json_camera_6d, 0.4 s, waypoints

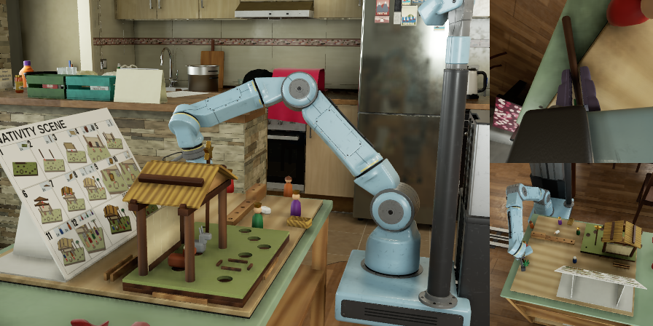R -125 62 1692, 20 93 32, 45 20 -87, 13. Base. Camera 446, 0 -98 -21
{"arm": {"position": [-0.125, 0.062, 1.692], "rotation": [0.869, -0.321, 0.377, 0.451, 0.197, -0.870], "gripper": 0.013}, "base": [0.000, 0.000, 0.000]}

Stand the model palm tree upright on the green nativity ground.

{"arm": {"position": [-0.125, 0.060, 1.692], "rotation": [0.869, -0.320, 0.378, 0.451, 0.197, -0.870], "gripper": 0.000}, "base": [0.000, 0.000, 0.000]}
